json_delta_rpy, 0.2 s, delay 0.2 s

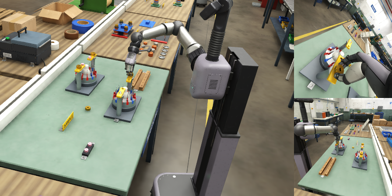R 441 -180 171, -1 -1 -100, 38 93 -1, 22, tips 13 22 104, 20 57 105, 5 57 105, -8 34 49. Base. Camera 603 1470 1000, -14 -85 -51, -99 10 11

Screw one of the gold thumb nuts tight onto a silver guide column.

{"arm": {"position": {"x": -0.2, "y": 0.0, "z": -0.1}, "rotation": {"roll": -0.3, "pitch": 0.2, "yaw": -18.9}, "grip": 0.09}}
